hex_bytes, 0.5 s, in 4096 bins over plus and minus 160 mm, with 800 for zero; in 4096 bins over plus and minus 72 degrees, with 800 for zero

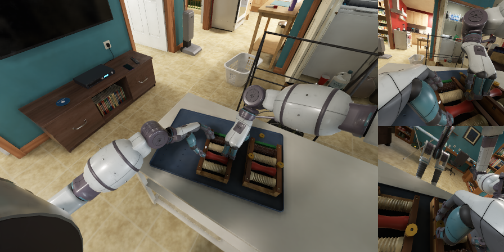R 193 616 380, 2 100 0, -71 2 -71, 12, tips 19 42 152, 35 75 154, 9 74 153. L 75 615 416, 63 74 -22, -42 9 -90, 78, tips 26 -10 154, 34 -109 155, 10 -109 154. Camera 1472, 0 76 65, 100 0 0

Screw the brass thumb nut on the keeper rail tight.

8158057FD7FF804DC8FFF7F57A183B80C83A8187FF83881A7FF8007FF8008008004FE800800800800800800800800800
